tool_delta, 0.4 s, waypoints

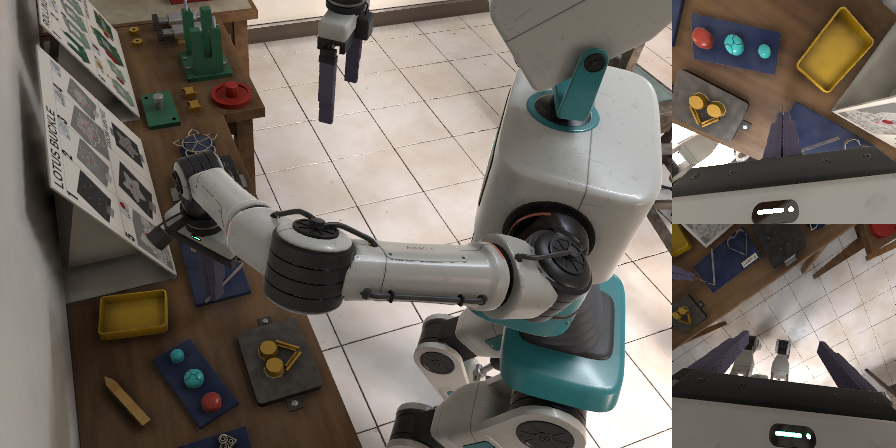R 42 627 945, 0 100 0, 33 0 95, 128. L -160 848 669, 0 100 0, -85 0 52, 0. Base. Camera 897, 4 71 70, 100 -6 0

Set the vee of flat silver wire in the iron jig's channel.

R500500500500500500500 L560367490500500500499 B500500500
